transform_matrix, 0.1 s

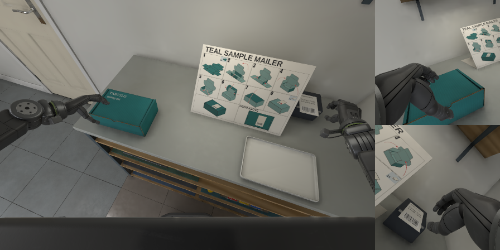R 489 -525 160, 55 -19 -81, 77 -26 59, 24, tips 13 21 105, 18 57 105, 4 58 105, -10 58 102, -24 60 92. L 495 321 155, 7 -54 -84, -93 27 -26, 68, tips 12 1 104, 18 -80 105, 3 -80 105, -10 -80 103, -23 -81 89. Base. Head 0 57. Camera 122 0 647, 54 0 -84, 0 -100 0
right matrix: 0.327 0.765 0.554 0.489 0.945 -0.265 -0.192 -0.525 0.000 0.587 -0.810 0.160; gripper: 0.024; thumb: 0.013 0.021 0.105; index: 0.018 0.057 0.105; middle: 0.004 0.058 0.105; ring: -0.010 0.058 0.102; little: -0.024 0.060 0.092
left matrix: -0.369 -0.926 0.074 0.495 -0.794 0.273 -0.543 0.321 0.483 -0.259 -0.836 0.155; gripper: 0.068; thumb: 0.012 0.001 0.104; index: 0.018 -0.080 0.105; middle: 0.003 -0.080 0.105; ring: -0.010 -0.080 0.103; little: -0.023 -0.081 0.089
base: 0.000 0.000 0.000
head: -0.001 1.000

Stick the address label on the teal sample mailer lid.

right matrix: 0.327 0.742 0.585 0.490 0.945 -0.257 -0.202 -0.524 0.000 0.619 -0.785 0.152; index: 0.017 0.058 0.105; middle: 0.004 0.057 0.105
left matrix: -0.370 -0.926 0.073 0.495 -0.793 0.273 -0.544 0.321 0.484 -0.259 -0.836 0.154; gripper: 0.069; ring: -0.010 -0.080 0.102
